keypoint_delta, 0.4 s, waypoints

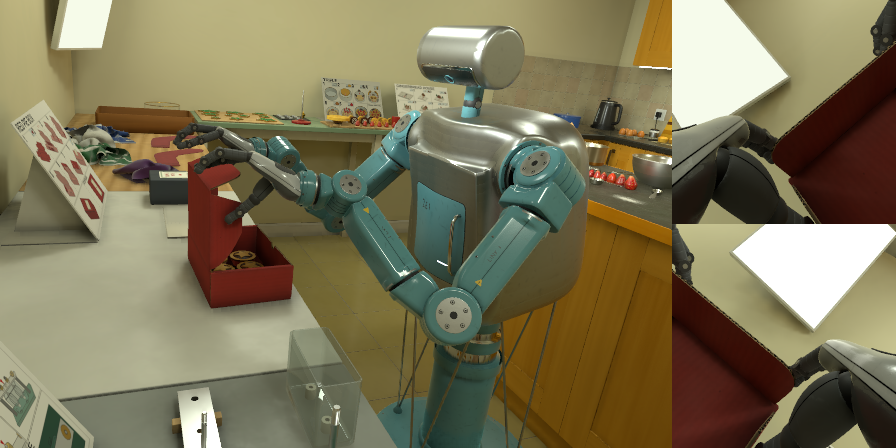R -272 239 1036, -69 50 -52, -40 -87 -31, 87, tips 17 -4 124, 21 96 127, 4 99 125. L -180 242 842, -84 50 -22, 49 86 12, 88, tips 17 4 125, 21 -99 126, 4 -99 125. Base. Camera 458, 3 31 95, 100 -10 0

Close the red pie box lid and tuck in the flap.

R504511516547515492555540457t498501500i500503498m500498500 L515510493525516540501541568t498496500i500503500m500503500 B500500500
